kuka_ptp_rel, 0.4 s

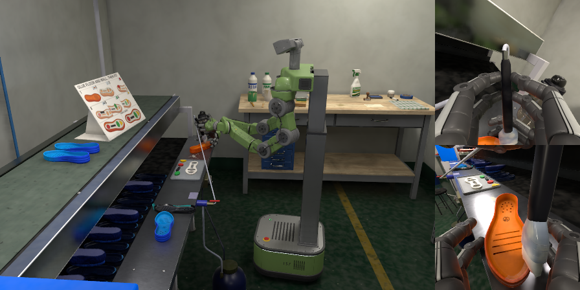R joints 15 -2 48 49 101 -102 39, 606 -93 32, 36 86 -35, 92 -39 0, 97, tips 18 -57 146, 18 56 146, -18 48 147, -18 -47 147. L joints -27 -16 54 73 6 -28 121, 646 -85 173, 89 -45 -6, -39 -84 38, 10, tips 19 10 145, 18 -16 146, -18 -14 146, -18 13 145. Torso joints 578. Base. Camera -45 2257 869, 22 -92 -33, -97 -23 -1

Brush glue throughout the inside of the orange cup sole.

R: PTP_REL {A1 -0.14, A2 -0.23, A3 0.17, A4 0.23, A5 -0.15, A6 0.11, A7 0.11}
R: GRIP(100.0)
R: SET_index({index_x 0.0, index_y 4.0, index_z 0.8})
R: SET_ring({ring_x 0.0, ring_y 1.6, ring_z -0.1})
L: PTP_REL {A1 3.25, A2 -0.69, A3 1.11, A4 0.80, A5 1.14, A6 -2.95, A7 -4.75}
L: GRIP(0.0)
SET_base({forward 0.1, left -0.3, turn_left -0.11})
